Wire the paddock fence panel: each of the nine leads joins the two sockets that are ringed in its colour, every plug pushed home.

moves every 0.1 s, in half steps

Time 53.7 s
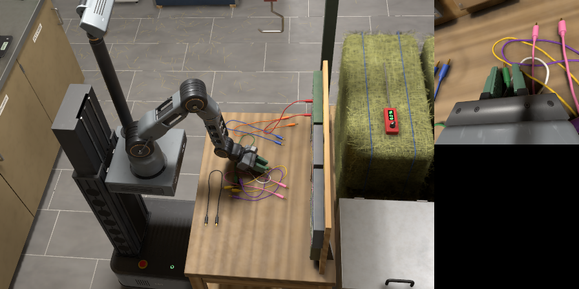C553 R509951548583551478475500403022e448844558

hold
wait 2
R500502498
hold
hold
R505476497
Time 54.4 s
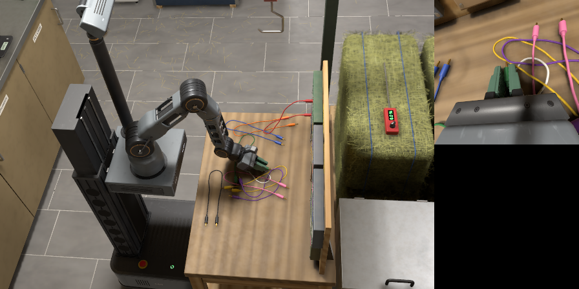C553 R509951548583551478475500403012e448844558

R517450492496498501500
R539442483488494503500
R564446475482490502500
R579450467478490503500
R583452467478490503500
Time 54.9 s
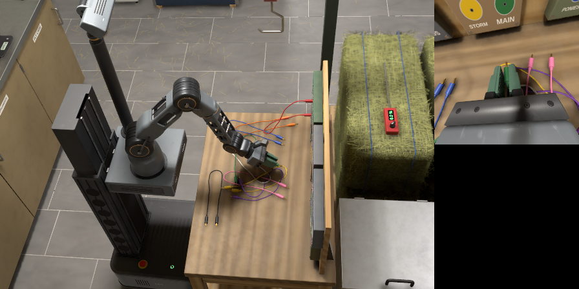C553 R522938543583550477481487403012e442838553

R581458469480490503500
R574466473482490502500
R563476479488494501500
R549490489
R532498495498498500500
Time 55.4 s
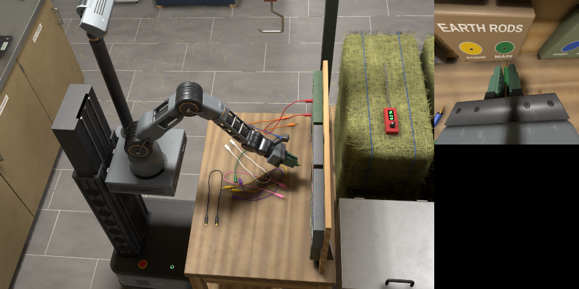C553 R540930536584549476487474404012e445841550

R516498496
hold
hold
hold
R512498499501498494500
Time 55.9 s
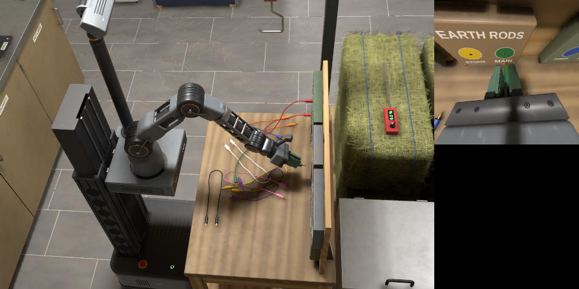C553 R542930536584549476488474404012e446841550

R522498499500494490500
R522500499498496492500
R516498498499498496500
R514498499
R516500498
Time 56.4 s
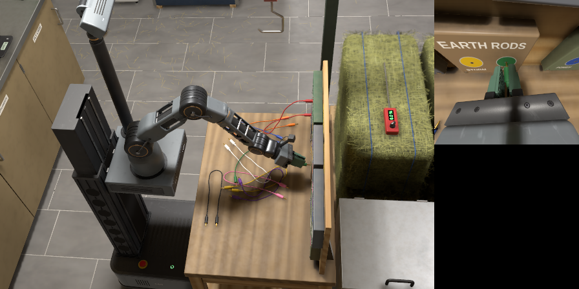C553 R547930535587544478489474404012e448844549

R516500498
R518500498
hold
hold
R504500499
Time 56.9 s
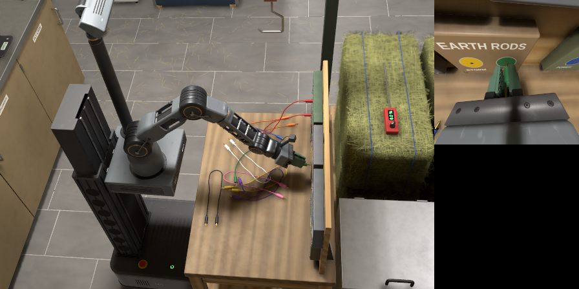C553 R547929535586545478489474404012e448844549

R490500500
R478500501
R474498502
R480500503
R488502503
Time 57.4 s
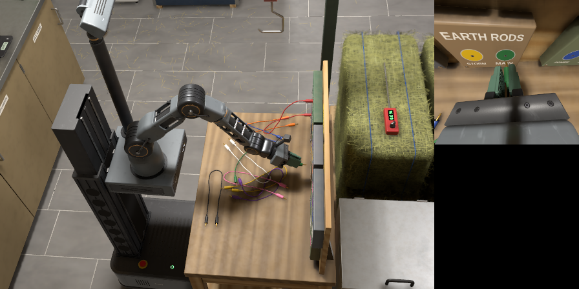C553 R542930536587544478489474404012e446842549

R494500501
hold
hold
hold
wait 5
R510500498
